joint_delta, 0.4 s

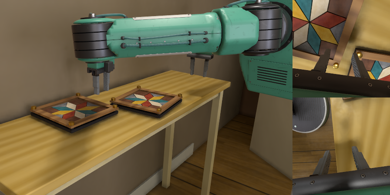R joints 100 42 -108 126 89 -76 -18, 444 -148 976, 0 0 -100, 98 20 0, 50. L joints 83 49 -89 95 -95 86 58, 619 286 950, 0 0 -100, 20 -98 0, 50. Torso joints 665. Base. Camera -170 976 1280, 60 -73 -33, -76 -64 4

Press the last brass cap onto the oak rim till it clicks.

R500500500499500500499500 L516559517474518523413500 B500500500
